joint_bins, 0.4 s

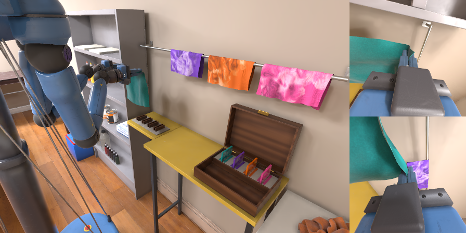R joints -52 11 118 -59 -58 -48, 535 100 420, 100 9 -1, 1 0 100, 6. L joints 13 -12 144 11 -42 82, 518 285 420, 100 9 0, 0 0 100, 6. Torso joints 795. Base. Camera -8 -913 693, 56 70 -44, 79 -62 1

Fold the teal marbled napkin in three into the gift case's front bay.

127 128 129 128 128 128 0 128 127 129 128 128 128 1 128 128 128 128
